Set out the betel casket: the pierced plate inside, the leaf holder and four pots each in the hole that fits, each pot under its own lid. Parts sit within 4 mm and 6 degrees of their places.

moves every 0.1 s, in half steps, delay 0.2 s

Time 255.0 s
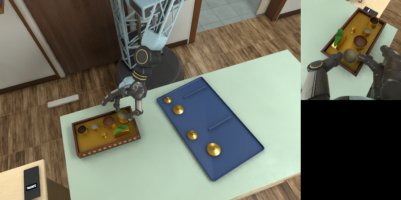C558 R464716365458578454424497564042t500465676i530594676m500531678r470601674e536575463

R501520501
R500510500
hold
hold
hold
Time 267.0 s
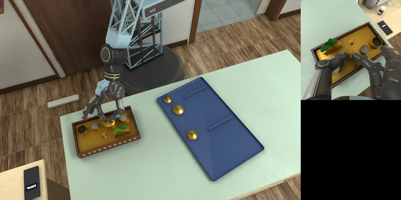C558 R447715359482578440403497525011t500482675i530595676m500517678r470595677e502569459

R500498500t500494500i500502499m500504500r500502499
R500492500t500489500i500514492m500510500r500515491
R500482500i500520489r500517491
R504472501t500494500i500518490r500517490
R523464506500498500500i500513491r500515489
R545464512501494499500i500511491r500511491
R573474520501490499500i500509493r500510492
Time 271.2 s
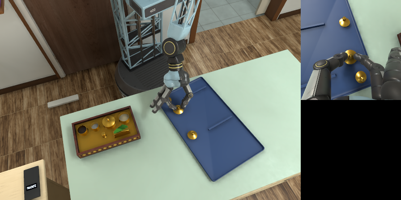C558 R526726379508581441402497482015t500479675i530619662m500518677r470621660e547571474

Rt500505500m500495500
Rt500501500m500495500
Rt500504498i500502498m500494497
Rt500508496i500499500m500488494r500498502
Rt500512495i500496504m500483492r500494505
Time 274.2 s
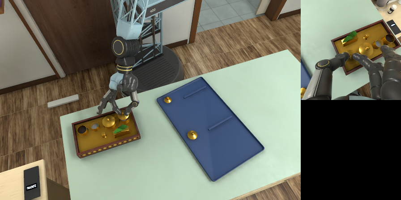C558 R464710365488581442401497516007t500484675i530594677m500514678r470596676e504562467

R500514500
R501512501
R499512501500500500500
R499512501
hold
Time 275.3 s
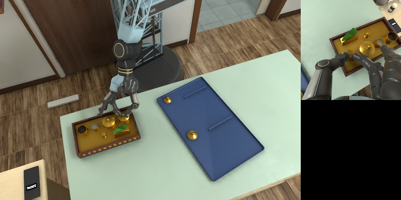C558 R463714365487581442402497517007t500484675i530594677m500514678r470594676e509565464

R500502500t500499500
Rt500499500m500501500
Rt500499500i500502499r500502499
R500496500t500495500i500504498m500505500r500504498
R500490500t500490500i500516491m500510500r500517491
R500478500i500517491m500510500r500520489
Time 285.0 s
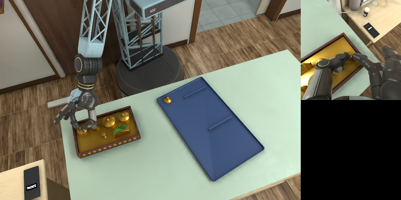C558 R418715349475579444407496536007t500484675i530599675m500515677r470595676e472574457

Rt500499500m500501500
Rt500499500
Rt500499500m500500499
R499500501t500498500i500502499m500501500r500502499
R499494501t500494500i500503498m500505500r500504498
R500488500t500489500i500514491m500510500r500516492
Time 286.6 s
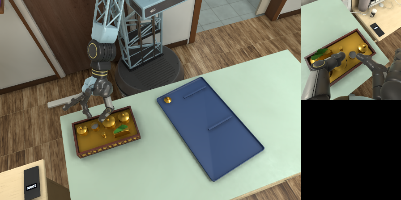C558 R438706358480579442404497529032t500471676i530624657m500527678r470624657e486563466

R607500552501482499500r500500499e566478533
R607502552501482499500e559478534
R609500550503482500500r500501499e555480536
R606502550503482500500r500505496e551482537
R606502550503482500500r500505496e549482539
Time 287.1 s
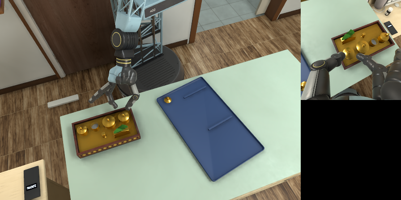C558 R465706371489579440401497514032t500471676i530624657m500527678r470622660e506558473

R607502552501482499500r500503497e546484538
R609506550500482500500e549488536
R606512550500484500500e554494531
R603526547501484499500r500503497e561504522
R597538545501486499500e568516509
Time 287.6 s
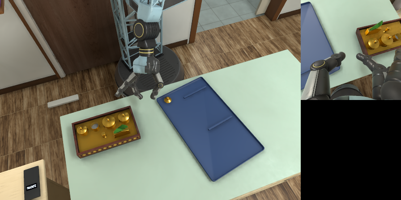C558 R492706383498580440400496499032t500471676i530624657m500527678r470623659e520553483

R572554533503488500500
R544558519501492501500
R517544509
hold
hold
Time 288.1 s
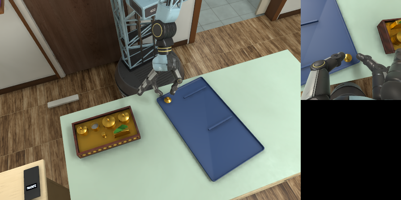C558 R513716393504581441401496488032t500471676i530624657m500527678r470622659e536559483

hold
hold
R501512501t500504500m500497500r500502498
R501522501t500505500m500496500e523522483
R503532500t500505500m500496500e535532479
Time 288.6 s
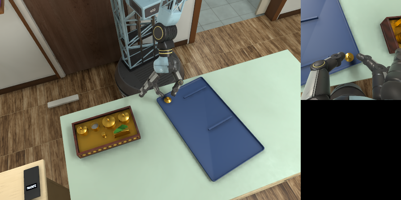C558 R514719393504581441401496488032t500471676i530624657m500527678r470622659e538560482

R501530499499498499500t500501500m500499500e535532479
R499524499t500504499i500499501m500495499r500502498e524528482
R500518500t500501500i500501500m500499500r500503497e514518486
R500510500t500502500m500498500e507508493
Rt500506498i500497503m500493498r500502498e504504499
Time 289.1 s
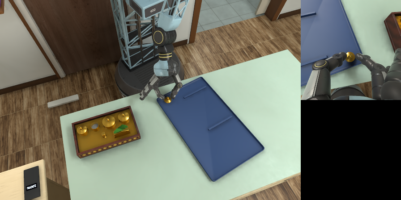C558 R514725393505580441401497487023t500476676i530624657m500523678r470621660e544567477

Rt500501500i500499500m500499500r500504496
Rt500499500r500505496
Ri500503497
Rt500502501i500504497m500499501r500504496
Rt500504501m500497501
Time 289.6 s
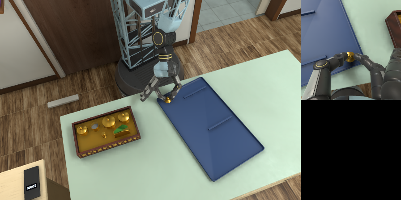C558 R514727393505580441401497487016t500479675i530621660m500519677r470621661e545568476

Rt500504500m500496500
Rt500505500m500495500
Rt500506500m500495500
Rt500501500m500499500
Rt500504498i500498501m500493497r500498502
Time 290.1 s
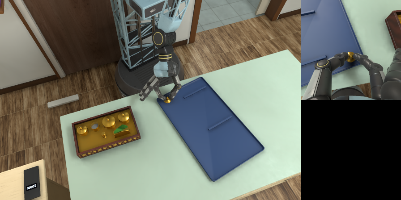C558 R514727393505580441401497487011t500482676i530624657m500516678r470624657e545568476

Rt500508496i500494505m500487494r500494505
Rt500511495i500493506m500482492r500493506
Ri500492506m500483493r500492506
R500486500t500511496i500492506m500483493r500492506
R497460500i500492506r500492506
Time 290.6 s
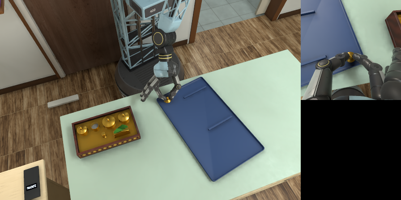C558 R514727393505580441401497487007t500484676i530619662m500515678r470619661e545568476

R486430494500502500500i500492505r500492505
R468410487500504500500i500492505r500492505
R446408474500506500500i500492505r500492505
R425420464503510500500i500492505r500492505
R408444456503514500500i500492505r500492505e401466505
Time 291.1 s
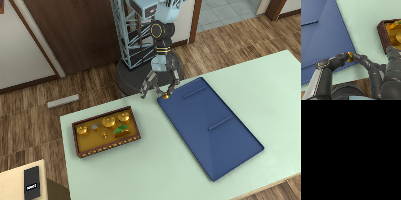C558 R510712391504580440401497489007t500484676i530607670m500515678r470607670e537559484

R397464450500516500500i500494503r500492504e415486485
R393482448500516500500
R391492447500516500500
R391498447500518500500i500498501r500498501
R391500447499520499500
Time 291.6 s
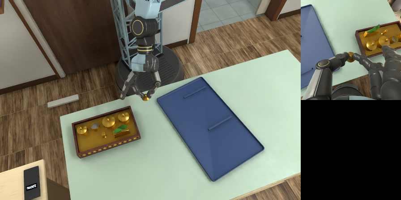C558 R486702380497581441400497501007t500484676i530597675m500515678r470596676e514551485

R393500448499520501500
R394498450499518501500
R396500451499516501500e442522464
R393502448499516499500e452528460
R393512448500516500500e462536453
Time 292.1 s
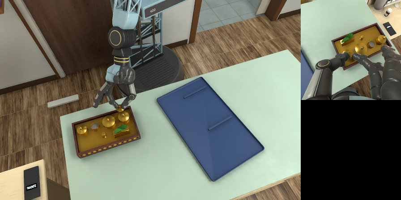C558 R459702367487581442401497517007t500484676i530596676m500515678r470595676e499556475

R399522448500516500500e456542450
R413532457499514501500e459544450
R441538468499510501500
R470534481
R490518490
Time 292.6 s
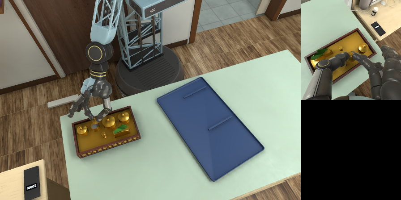C558 R434708356480581444404497529007t500484676i530596676m500515678r470595676e486565464

R499504499
hold
hold
R503504500
R503510500
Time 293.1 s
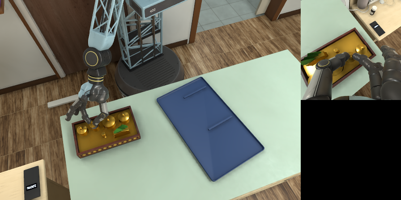C558 R431711354479580444405497531007t500484676i530596676m500515678r470595676e486569460

R503514500500502500500
R501514501
R500512500
R500510500
hold
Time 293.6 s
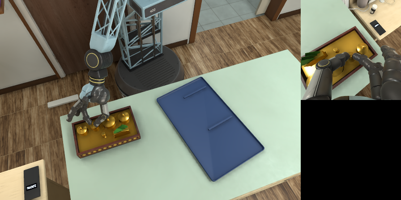C558 R432714354479580445405497531007t500484676i530596676m500515678r470595676e489571457

hold
hold
hold
R500502500t500508497m500487495
Rt500503499m500495499
Rt500499500m500501500
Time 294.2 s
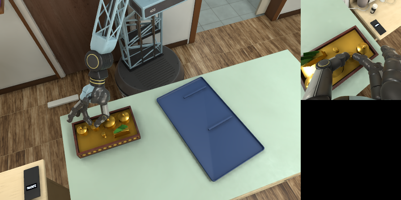C558 R432715354479580444405497531007t500484676i530596676m500515678r470595676e490572456

hold
R500502500t500499500
Rt500499500m500501500
R500496500t500497500m500503500
R500488500t500492500i500510495m500507500r500510495
R500478500t500489500i500517490m500510500r500517491
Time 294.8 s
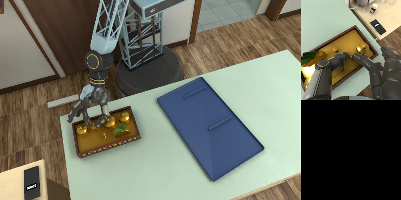C558 R432715354479580444405497531012t500482676i530596676m500517678r470595676e490572456

R499470501t500488500i500517490m500511500r500519489
R501464501499498499500t500492500i500515490r500516489
R500460503i500514490m500504500r500511491
R501456501500496500500i500510492r500510492
R499450510500488500500i500506494r500507494
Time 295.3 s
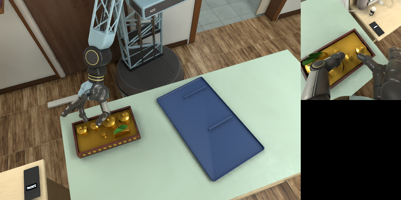C558 R432708354479580444405497531036t500469676i530616665m500529678r470616664e486568461

R498444521500476500500i500503497
R491448534500468500500i500503497r500501499
R491456540500466500500r500503497
R493468544501466499500e459472546
R493474549501466499500i500505496e462476544
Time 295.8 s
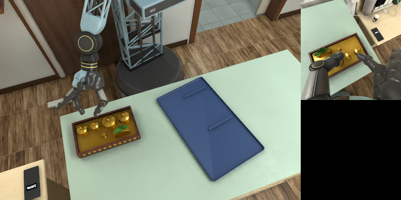C558 R431696359488580441401496514038t500468676i530621660m500529678r470622660e483560470

R490476549501470499500e470480538
R494480545500474500500i500503497e480484531
R497488528499484499500
R498494513
hold
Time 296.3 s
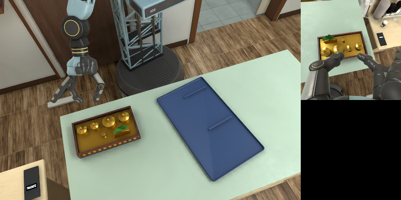C558 R430690370503580440401496489038t500468676i530625657m500529678r470622659e475554480

hold
hold
hold
hold
hold
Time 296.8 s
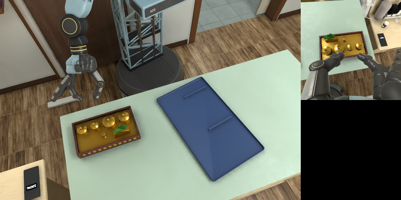C558 R430689371505580440401497488038t500468676i530625656m500529678r470622659e474553482

hold
hold
hold
R500500500
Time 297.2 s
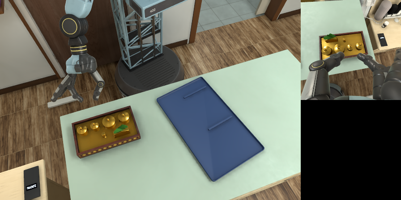C558 R430689371505580440401497488038t500468676i530625656m500529678r470622659e474553482

done
